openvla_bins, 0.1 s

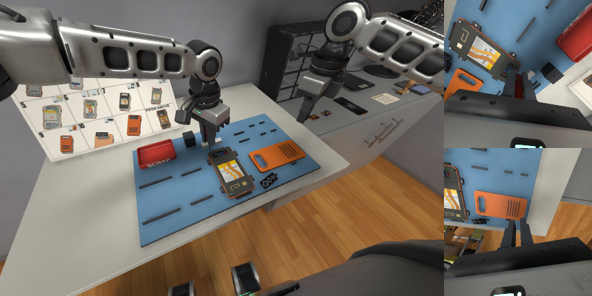R 223 -86 439, 0 68 74, 70 -52 48, 11. L -38 -24 459, 0 68 74, -76 -48 44, 12. Base. Head -15 47. Camera 405, 0 -68 -74

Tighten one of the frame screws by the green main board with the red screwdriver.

128 128 128 128 128 128 25 128 128 128 128 99 96 0 128 128 128 128 128
